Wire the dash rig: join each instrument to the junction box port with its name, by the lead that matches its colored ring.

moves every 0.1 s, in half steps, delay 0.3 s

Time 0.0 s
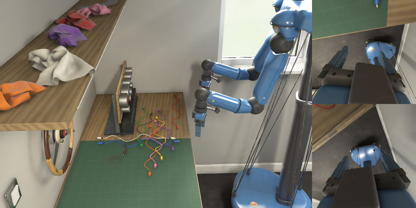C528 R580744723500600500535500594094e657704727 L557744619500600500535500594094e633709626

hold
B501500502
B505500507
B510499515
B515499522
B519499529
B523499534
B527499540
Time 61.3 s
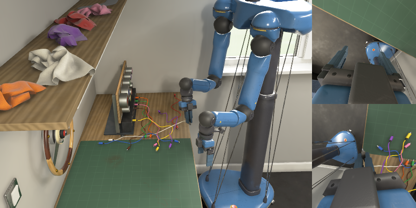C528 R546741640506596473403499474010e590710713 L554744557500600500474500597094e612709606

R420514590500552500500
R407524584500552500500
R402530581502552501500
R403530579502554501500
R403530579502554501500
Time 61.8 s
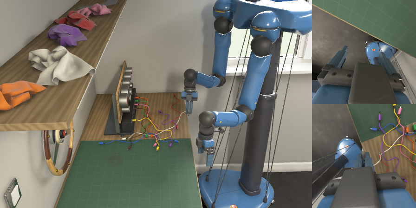C528 R542736658494596473403501523010e599711723 L554744557500600500474500597094e612709606

R403530579502552501500
R402530581502552501500
R400528580502552501500
R400528580502554501500
R400530580502554501500
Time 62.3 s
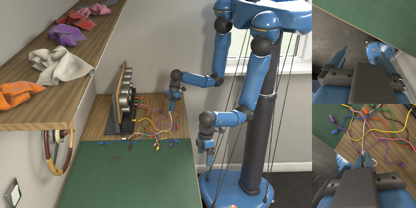C528 R518744678483596478423501564010e596711723 L554744557500600500474500597094e612709606

R401532578502552501500
R401532576503552502500
R400534566502550501500
R404536552501546503500
R417534529501532503500
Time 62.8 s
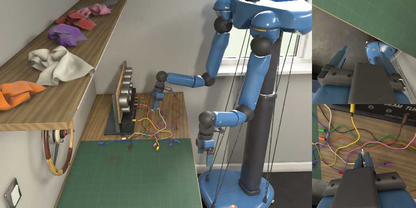C528 R488753702475596491469501595010e582709721 L554744557500600500474500597094e612709606

R434528509502518501500
R455516501502510501500
R472504500
R488500500
hold
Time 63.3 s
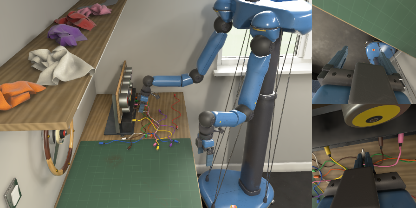C528 R466762711473596500500500600010e563703721 L554744557500600500474500597094e612709606

hold
hold
R493500500
R487500499
R484498500
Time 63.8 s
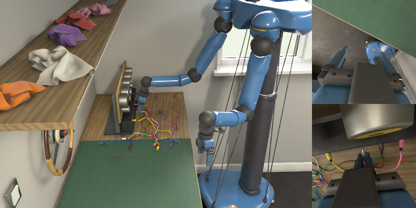C528 R464762711472596500501500600010e559701720 L554744557500600500474500597094e612709606

R486500501
R483498501
R477498500
R469498500
R463496499
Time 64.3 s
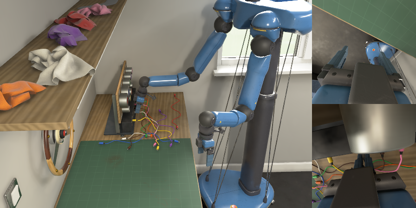C528 R461762711473596500501500600010e556699720 L555744557500600500474500597094e612709606

R467496501
hold
hold
hold
R488496500
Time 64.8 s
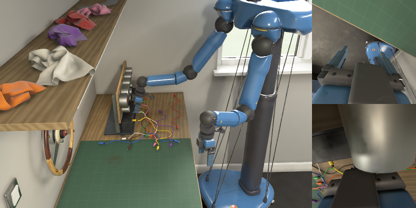C528 R459763711476597500500500600011e551696720 L555744557500600500474500597094e613709606

R503496499
R505496499
hold
hold
hold
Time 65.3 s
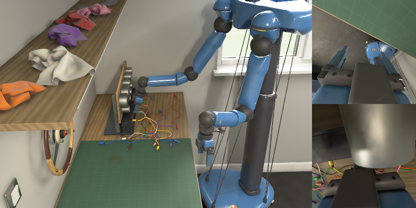C528 R459763711473596500501500600010e554698720 L554744557500600500474500597094e612709606

R503498499 B500500500
hold
hold
hold
R503498499500500500516
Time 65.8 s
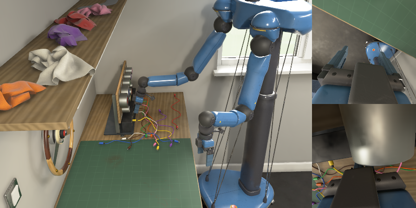C528 R459763711472596500501500600010e554698720 L554744557500600500474500597094e612709606

hold
hold
hold
hold
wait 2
R512488503
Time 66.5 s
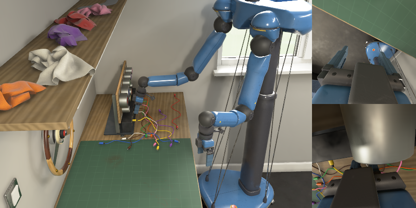C528 R459762711472596500501500600026e555698720 L554744557500600500474500597094e612709606

R527472505
R545464522500512500500
R559464545500526500500
R572474571500540500500
R578486591500552500500
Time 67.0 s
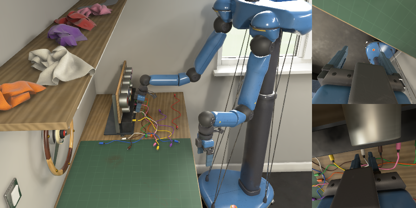C528 R463758712472596501502500600026e558700720 L554744557500600500474500597094e612709606

R581496598500558500500
R583502599501560498500
R583504599501560498500
R583504599500558500500
R585506600500558500500
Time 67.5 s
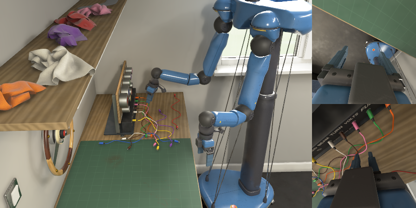C528 R482753731474596511539501592026e576708725 L554744557500600500474500597094e612709606

R585506600501560498500
R585504600501560498500
R585506600501558498500
R582512596501558498500
R578518591503556499500
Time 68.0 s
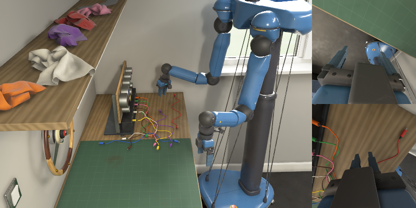C528 R507755761485596523585500552026e591711728 L554744557500600500474500597094e612709606

R565526574503546499500
R550532556500534500500
R531528537500522500500
R518518520501512498500
R508508510
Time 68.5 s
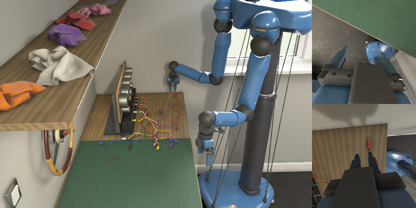C528 R526759782497596527600500510026e597711728 L554744557500600500474500597094e612709606

hold
R500500500
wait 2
R499516502
R499534502500502500500
R499540502
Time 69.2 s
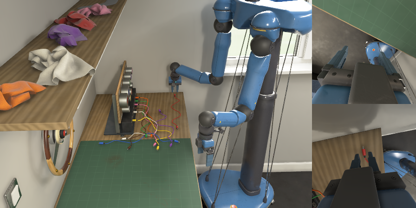C528 R531763788501596527600500499026e597711728 L554744557500600500474500597094e612709606

R499536502
R500524500
R500512500
hold
hold
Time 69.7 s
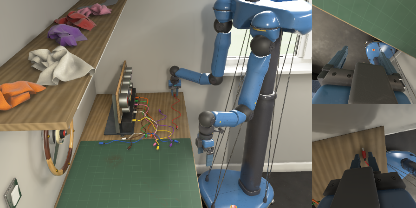C528 R530771788501596527600500498026e597711729 L554744557500600500474500597094e612709606

hold
R500500500500500500473
hold
hold
hold
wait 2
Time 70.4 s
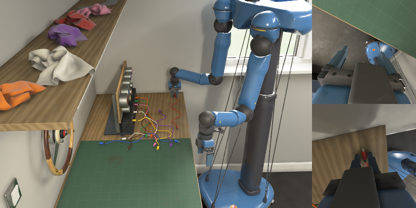C528 R530773788501596527600500498026e596711729 L554744557500600500474500597094e612709606

R501488498
R501468498500498500500
R500452484500490500500
R500442461500482500500
R502444431500472500500
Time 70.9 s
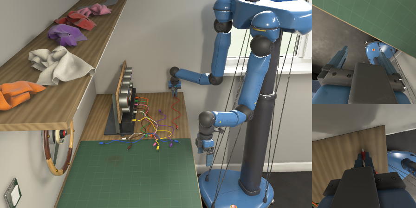C528 R530771788501596528600500498010e597711729 L554744557500600500474500597094e612709606

R502456403500464500500
R502468384500460500500
R501478379498460499500
R502486377497458501500
R500490376497458501500
